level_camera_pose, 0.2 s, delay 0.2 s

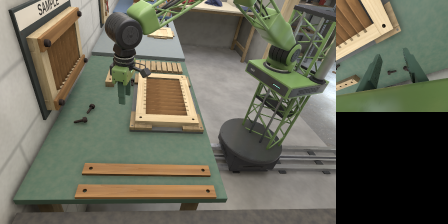R -111 442 647, 0 100 0, -15 0 -99, 51. Base. Camera 564, 6 60 80, 99 -11 0
R472610412500600500485500401051 B500500500

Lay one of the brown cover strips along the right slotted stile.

R470610405500600500484500401051
